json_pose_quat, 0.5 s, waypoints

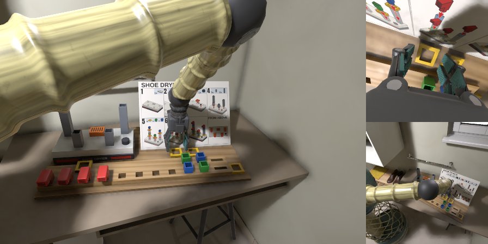R 808 -321 60, 0 1 -100, 49 -87 -1, 66. Camera 72 -561 633, 83 24 -51, 32 -95 6
{"arm": {"position": [0.808, -0.321, 0.060], "rotation": [0.004, -0.968, -0.251, 0.000], "gripper": 0.066}}

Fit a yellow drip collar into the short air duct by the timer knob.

{"arm": {"position": [0.808, -0.320, 0.031], "rotation": [0.003, -0.968, -0.251, -0.003]}}
